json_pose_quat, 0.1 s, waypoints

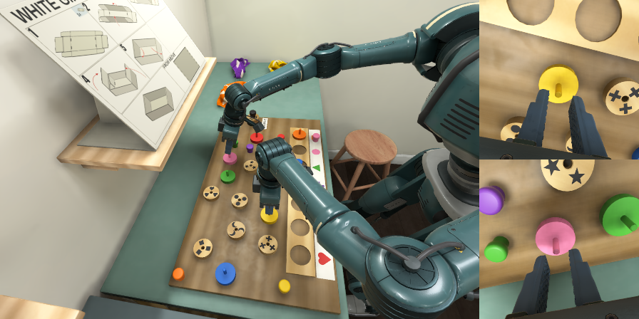R 649 -85 85, 22 1 -98, 0 100 1, 23. L 491 133 83, 1 0 -100, -1 100 0, 23. Base. Camera 482 496 658, 15 -67 -73, -99 -16 -6
{"right": {"position": [0.649, -0.085, 0.085], "rotation": [0.109, 0.001, 0.994, 0.006], "gripper": 0.023}, "left": {"position": [0.491, 0.133, 0.083], "rotation": [0.003, -0.004, 1.000, -0.002], "gripper": 0.023}, "base": [0.000, 0.000, 0.000]}

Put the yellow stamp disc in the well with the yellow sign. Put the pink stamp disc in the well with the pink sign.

{"right": {"position": [0.649, -0.087, 0.057]}, "left": {"position": [0.490, 0.133, 0.054], "rotation": [0.000, 0.000, 1.000, 0.000]}, "base": [-0.001, 0.000, 0.000]}
